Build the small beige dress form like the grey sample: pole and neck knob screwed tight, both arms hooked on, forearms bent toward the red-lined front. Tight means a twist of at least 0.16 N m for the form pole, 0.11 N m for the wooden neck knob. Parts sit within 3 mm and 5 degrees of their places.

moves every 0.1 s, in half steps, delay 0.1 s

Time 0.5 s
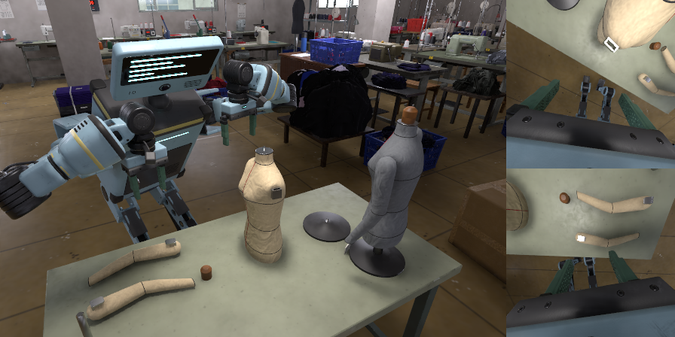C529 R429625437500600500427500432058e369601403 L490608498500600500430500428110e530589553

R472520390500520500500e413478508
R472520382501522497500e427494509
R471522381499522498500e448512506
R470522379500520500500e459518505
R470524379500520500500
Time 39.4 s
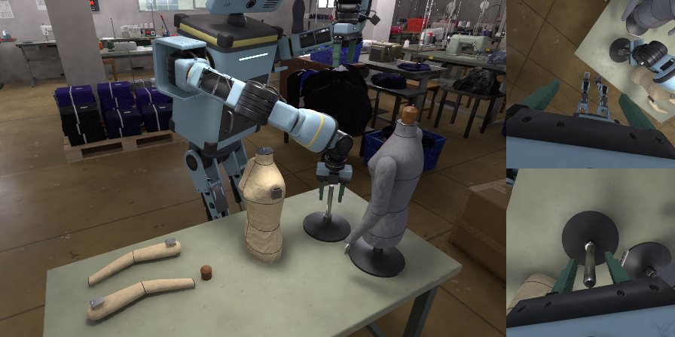C529 R568659483500600500598500479059e503567460 L579555539500600500441500419110e598535604

R495420496500496500500
R489412481500490500500
R480420461500482500500e466446469
R469440433500472500500e452458460
R458462409500460500500e440476456
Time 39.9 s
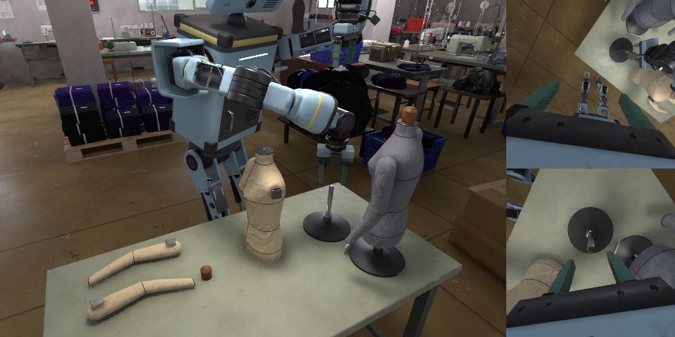C529 R565639478501600500599499487059e498554453 L579555539500600500441500419110e598535604

R451476397501454502500
R450478391500452500500
R448482387500450500500
R447484390500450500500
R441490396498450501500
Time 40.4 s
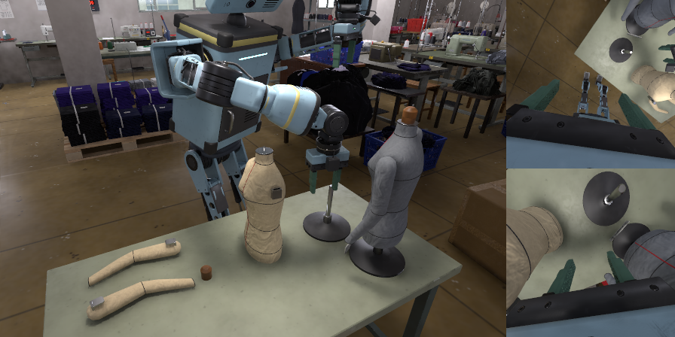C529 R552631450501600500596499530059e479550441 L579555539500600500441500419110e598535604

R430500402498450501500
R418510416500450500500e425502478
R408520428500450500500
R401526434499450498500
R396530437500450500500
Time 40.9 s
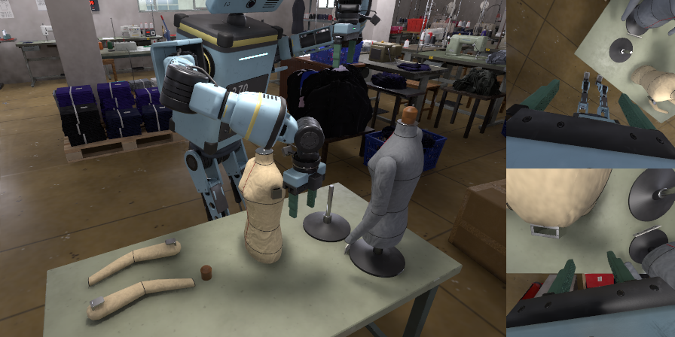C529 R531632424500600500571500570059e459551435 L579555539500600500441500419110e598535604

R397532439498450501500
R397532444498448501500
R398538461500450500500
R400546481500450500500
R405554508500450500500e428510511
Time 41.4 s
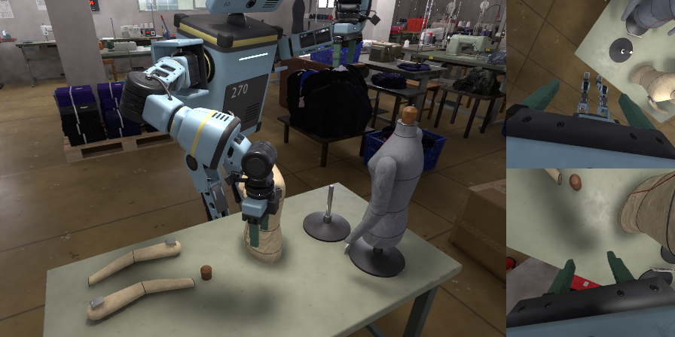C529 R503641409500600500530500595059e435556434 L579555539500600500441500419110e598535604

R409562531500450500500e428508515
R411566546499450498500e430514519
R414566551499452498500
R423572546500458500500
R437574538498466501500
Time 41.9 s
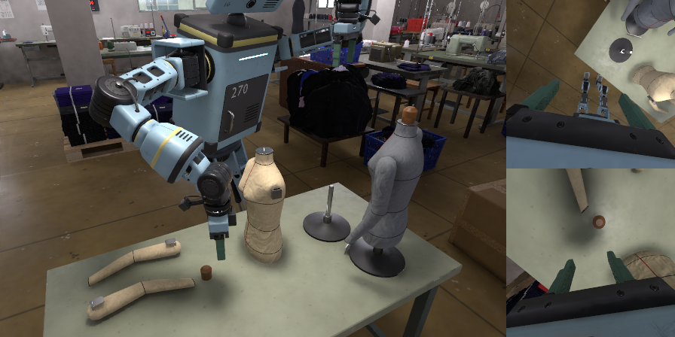C529 R477658417501600500482500598059e416559439 L579555539500600500441500419110e598535604

R459562525498476501500
R477548516500486500500
R491528505
R497512502
R499502498
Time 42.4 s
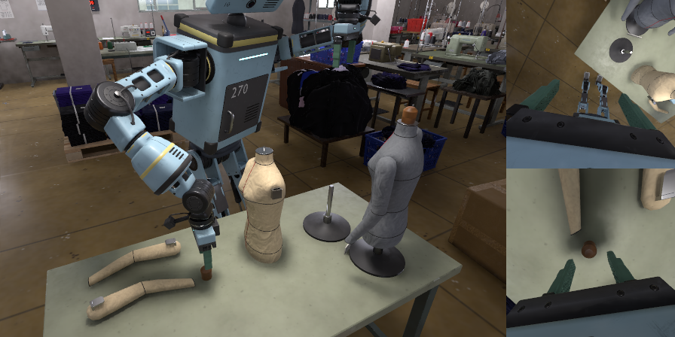C529 R467673424501600499463501593059e413563440 L579555539500600500441500419110e598535604

hold
R500500500
hold
R500502500
R499508498
R499518498
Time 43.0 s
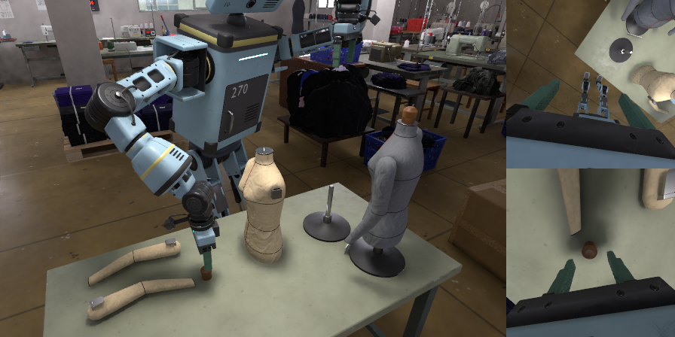C529 R466674424501600499463501593059e414563440 L579555539500600500441500419110e598535604

R499534498e514518497
R500546496e523530496
R498546497e523528496
R502538499500500500480
R498526501
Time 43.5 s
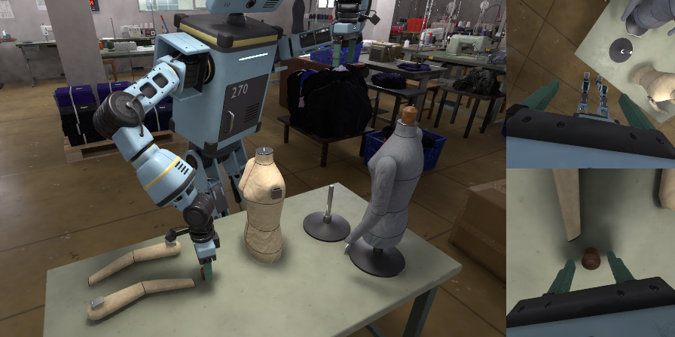C529 R466684423501600500463500593059e419568439 L579555539500600500441500419110e598535604

R502510499
R500504500
hold
hold
R500500500500500500460
